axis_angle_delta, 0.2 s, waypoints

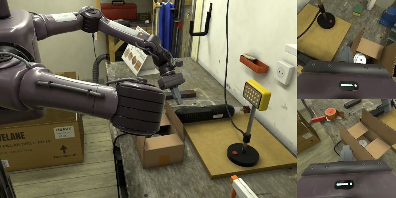R 412 46 222, 48 59 -65, 78 -63 1, 0. L 658 65 220, 15 -65 -75, -97 -24 2, 0. Base. Camera 191 -799 765, 31 82 -48, 94 -34 1

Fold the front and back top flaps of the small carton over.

right position: 1.3 0.6 -3.0; rotation: -0.13 0.67 -0.73 0.3
left position: 0.0 0.0 -3.0; rotation: -0.17 0.35 0.92 0.3; gripper: 0.0
base: 0.0 0.0 0.0
